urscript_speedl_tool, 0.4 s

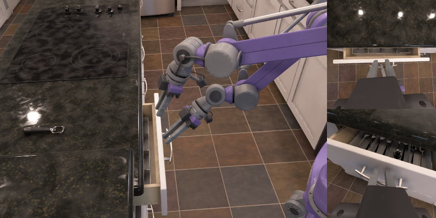R -7 819 779, -72 66 -23, -31 -1 95, 17. L -29 652 748, -37 93 7, -13 -13 98, 18. Camera 911, -2 66 75, 100 2 0

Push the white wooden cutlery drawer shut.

speedl(in_tool([0.090, 0.035, 0.106, -0.07, 0.10, 0.09]), a=5) # right
rq_move(198) # right
speedl(in_tool([-0.001, -0.001, 0.001, 0.00, 0.00, 0.00]), a=5) # left
rq_move(198) # left
